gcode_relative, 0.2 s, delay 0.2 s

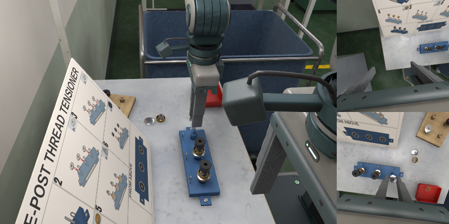R 522 26 91, 0 0 -100, -2 -100 0, 28. L 505 404 245, 0 0 -100, 0 -100 0, 128. Base. Camera 655 531 555, -9 -75 -66, -99 10 2

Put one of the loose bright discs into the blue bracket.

T1 G91 G1 X0.1 Y0.1 Z-1.0 A0.0 B0.0 C0.0 S0.0
